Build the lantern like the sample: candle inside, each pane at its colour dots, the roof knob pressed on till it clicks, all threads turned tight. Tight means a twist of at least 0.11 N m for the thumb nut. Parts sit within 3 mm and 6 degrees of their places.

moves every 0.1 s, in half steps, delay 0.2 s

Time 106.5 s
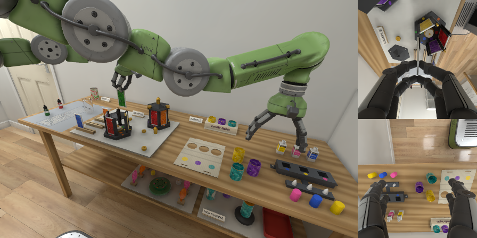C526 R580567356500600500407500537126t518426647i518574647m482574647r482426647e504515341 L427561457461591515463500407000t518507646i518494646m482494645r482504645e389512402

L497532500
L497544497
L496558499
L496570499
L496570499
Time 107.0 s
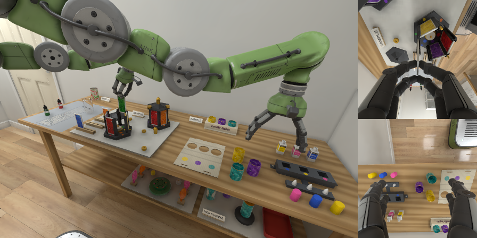C526 R580567356500600500407500537126t518426647i518574647m482574647r482426647e504515341 L427571457459590516464500407000t518507646i518494646m482494645r482504645e389519402

L499562499
L499546499
L496528499t500482490i500527484m500525485r500475485
L494518497t500492497i500512495m500511495r500489495
Lt500501500i500500501m500499500r500500501
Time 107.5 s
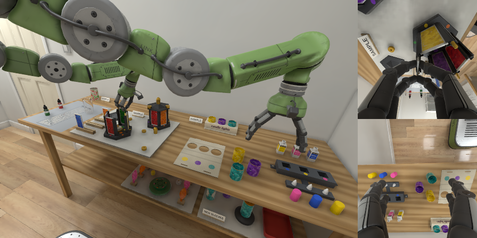C526 R580567356500600500407500537126t518426647i518574647m482574647r482426647e504515341 L427588457459590516464500407000t518507646i518494646m482494645r482504645e390528402

Lt500501500i500499500r500501500
L496500501t500501499i500499499m500497500r500501499
Lt500501499i500498499m500498500r500502499
Lt500503500i500495500m500496500r500504500
Lt500505500i500493500m500495501r500508501
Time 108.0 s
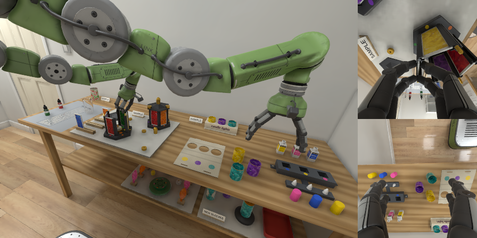C526 R580567356500600500407500537126t518426647i518574647m482574647r482426647e504515341 L427590457459590516464500407002t518511646i518492647m482492646r482507646e389529402

Lt500505500m500495500r500510501
Lt500501500m500496500r500510501
L496488496m500498500r500506501
L497470497r500500501
Re503494500 L490452499t500502500i500498500m500497500r500500501e499478501
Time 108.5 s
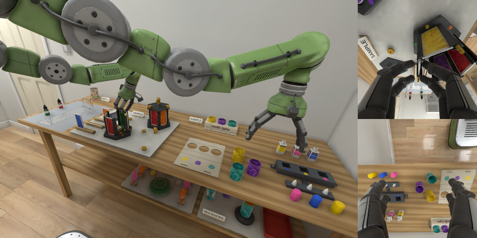C526 R580567356500600500407500537126t518426647i518574647m482574647r482426647e504515341 L427590457459590516464500407014t518516646i518486646m482486646r482516646e389529402

Re503494500 L479440502e490474502
L459446508
L435466512
L415492518499500499500
L403516523
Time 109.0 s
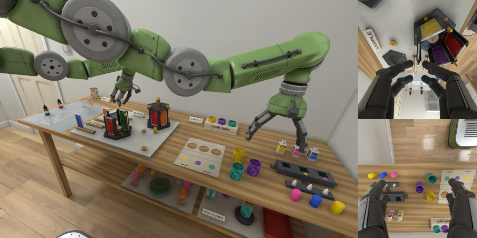C526 R580567355500600500407500537126t518426647i518574647m482574647r482426647e504515341 L423579458460590516463501407017t518517646i518484646m482483646r482517647e386526401

L403532523
L414538520
L434534514500502500500
L455526509
L473516505
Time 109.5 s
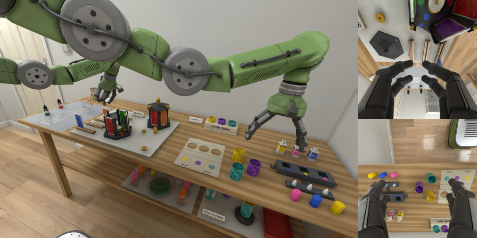C526 R579567356500600500407500537126t518426647i518574647m482574647r482426647e504515341 L399583464461591516463500407018t518517646i518483646m482483646r482517647e370535399

hold
hold
hold
hold
L503502520
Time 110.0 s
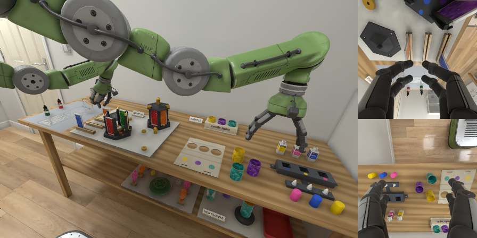C526 R580567355500600500407500537126t518426647i518574647m482574647r482426647e504515341 L393587466461591516462500407018t518517646i518483646m482483646r482517647e366539398

L509508537500498500500
L506518534
L503528523t500498500i500502500m500501500r500496499
L500530508t500496500i500505500m500504500r500494499
L497526500t500496500
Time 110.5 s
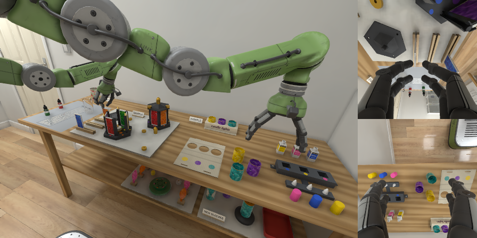C526 R580567356500600500407500537126t518426647i518574647m482574647r482426647e504515341 L395590472460591515464500407018t518517646i518483646m482483646r482517647e369537403

L497516497t500496500i500505500m500504500r500495500
Lt500496500i500505500m500504500r500496500
Lt500496500i500505500r500496500
Lt500496500i500505500m500504500r500496500
Lt500496500i500505500m500504500r500496500
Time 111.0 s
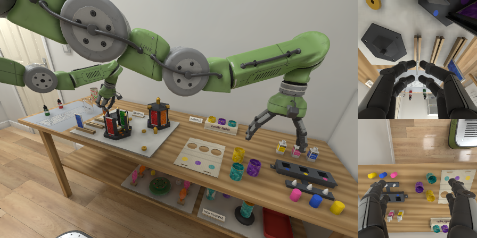C526 R580567355500600500407500537126t518426647i518574647m482574647r482426647e504515341 L395595473461591516463500407004t518511646i518490647m482488646r482509646e370539404

Lt500501500i500500499m500504500r500496500
Li500500499m500504500
Lm500504500
Lt500491497i500513495m500510495r500489495
Lt500482492i500524488m500521488r500478487
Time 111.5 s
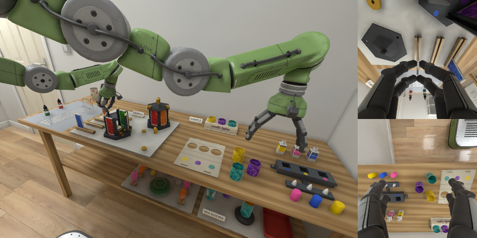C526 R580567356500600500407500537126t518426647i518574647m482574647r482426647e504515341 L395595473461591516463500407003t518510647i518491647m482492647r482506647e370539404

Lt500477487i500532480m500529480r500469479
Lm500528481r500470480
Lt500479488m500528482
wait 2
Re501496501 L496478499e503484503
L497456497500504500500
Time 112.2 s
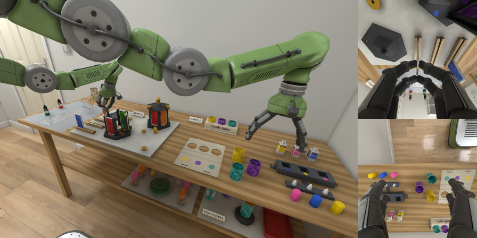C526 R580567355500600500407500537126t518426647i518574647m482574647r482426647e504515341 L395595473461591516463500407000t518507646i518494646m482494645r482504646e370539404

L499446496500518500500
L498438493500536500500
L503424489500558500500
L508412483499572501500
L519408469499580501500
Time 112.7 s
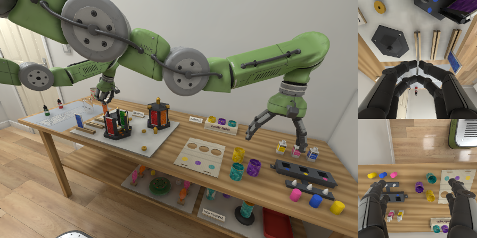C526 R580567356500600500407500537126t518426647i518574647m482574647r482426647e504515341 L395584473464591521450501413000t518507646i518494646m482494645r482504646e368536401

L530414457500584500500
L542428448500584500500
Re503496503 L551444438499584501500e481488459
L560464430499586501500e481494459
L564482425500586500500e482504464
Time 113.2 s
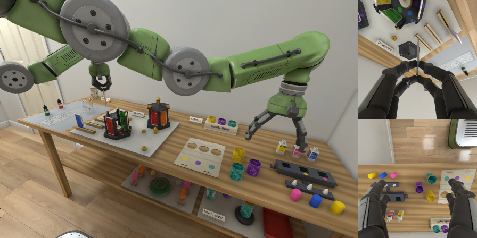C526 R579567355500600500407500537126t518426647i518574647m482574647r482426647e504515341 L402563465485591540407501464000t518507646i518494646m482494645r482504646e360535388

L565496427500584500500
L564508428500582500500
L557514435499574499500
L546518447499564499500
L532516461499546499500
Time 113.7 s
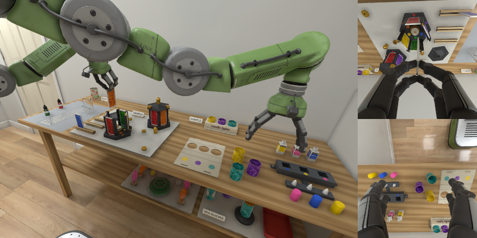C526 R579567355500600500407500537126t518426647i518574647m482574647r482426647e504515341 L422556444520590538413499549000t518507646i518494646m482494645r482504646e355536379

L519510474499528499500
L508504489500514500500
hold
hold
hold
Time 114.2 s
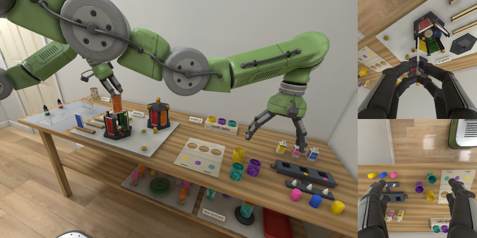C526 R580567356500600500407500537126t518426647i518574647m482574647r482426647e504515341 L431560435533591527437500578000t518507646i518494646m482494645r482504646e354538377

L499512496501498496500
L500524494503496494500
L499528496503496497500
L497528497
L497534497
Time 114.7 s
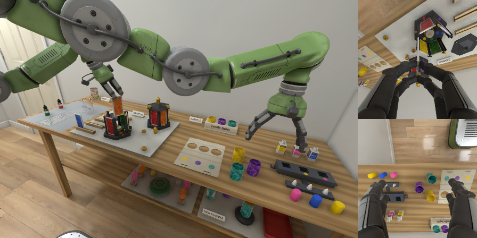C526 R580567355500600500407500537126t518426647i518574647m482574647r482426647e504515341 L431563434534590528436500577000t518507646i518494646m482494645r482504646e353540376

L497544500
L497560500
L496572499
L496572499
L496562499
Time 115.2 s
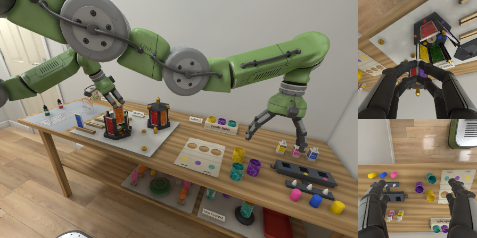C526 R580567355500600500407500537126t518426647i518574647m482574647r482426647e504515341 L431577434534590529436500577000t518507646i518494646m482494645r482504646e350545374

L496544499
L496528496t500484492i500525486m500522488r500477487
L494514497t500494497i500509496m500508496r500492496
L494506497t500501500i500499500m500499500r500501500
Lt500501500i500499500r500501500
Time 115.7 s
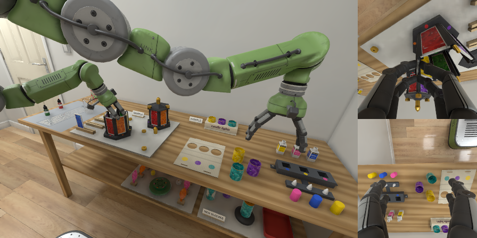C526 R580567356500600500407500537126t518426647i518574647m482574647r482426647e504515341 L431590434534589529436500577000t518508646i518494646m482494645r482504646e348549372

Lt500501500i500499500m500499500r500501500
Lt500502500i500498500m500499500r500502500
Lt500505500i500494500m500495500r500506500
Lt500505500m500495500r500507500
Lt501503500m500495500r500506500
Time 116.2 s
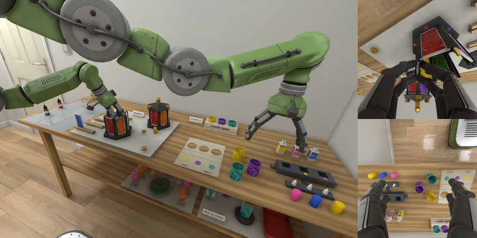C526 R579567355500600500407500537126t518426647i518574647m482574647r482426647e504515341 L431590434534589529436500576005t518511646i518490647m482491646r482507646e348550372

L499496499m500497501
L497482500r500502500
Re503496500 L494464500501504499500t500502500i500497500m500497500r500503500e503484503
L482450505500516500500m500497500
L468444510500526500500i500498500m500498500
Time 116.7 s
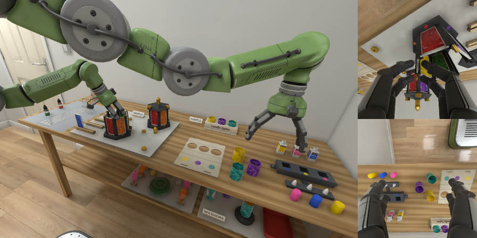C526 R580567355500600500407500537126t518426647i518574647m482574647r482426647e504515341 L431588434535589529436500577014t519515646i518485647m482486647r482514646e348549372

L441454521500536500500
L416470530499544501500
L400488534499548501500
L395502537500550503500
L393514539500550503500
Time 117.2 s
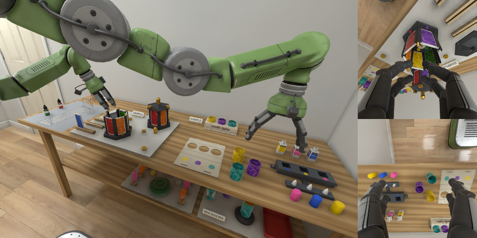C526 R580567355500600500407500537126t518426647i518574647m482574647r482426647e504515341 L419577438541589518459500591018t519517646i518483647m482483646r482517646e344545373

L393520539500550503500
L395526537500550503500
L397528537500550503500
L407528533500546503500
L420524528500538503500
